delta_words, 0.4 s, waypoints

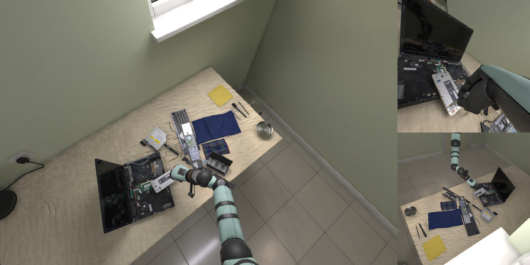R -129 910 97, -24 97 -6, -89 -19 41, 0, tips 15 39 124, 21 54 125, 5 51 124, -12 43 55, -28 40 51. Base. Camera 1777, 0 93 38, 100 0 0

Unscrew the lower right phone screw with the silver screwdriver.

R up 8 tipaway 0t500510496i499490496m500501500r500499501l500500500 B500500500
